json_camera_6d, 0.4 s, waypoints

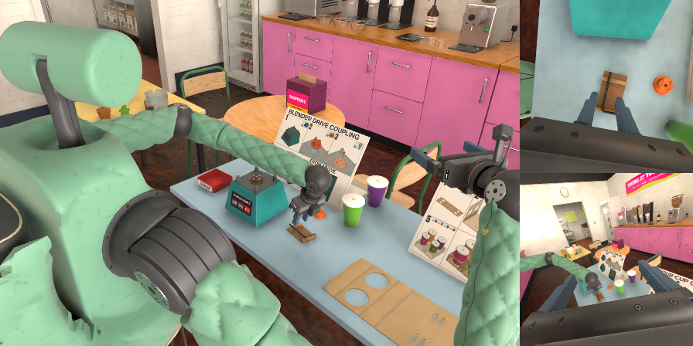R 379 -47 868, -18 -41 90, 98 -12 14, 110. L 138 159 1425, -17 67 72, 83 -30 48, 32. Base. Camera 946, -1 -86 -51
{"right": {"position": [0.379, -0.047, 0.868], "rotation": [-0.048, -0.905, -0.423, 0.983, -0.118, 0.140], "gripper": 0.110}, "left": {"position": [0.138, 0.159, 1.425], "rotation": [-0.535, -0.677, 0.505, 0.826, -0.296, 0.479], "gripper": 0.032}, "base": [0.000, 0.000, 0.000]}

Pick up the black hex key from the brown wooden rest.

{"right": {"position": [0.379, -0.047, 0.868], "rotation": [-0.049, -0.905, -0.423, 0.983, -0.118, 0.139], "gripper": 0.110}, "left": {"position": [0.128, 0.196, 1.466], "rotation": [-0.531, -0.677, 0.510, 0.831, -0.296, 0.471], "gripper": 0.032}, "base": [0.000, 0.000, 0.000]}
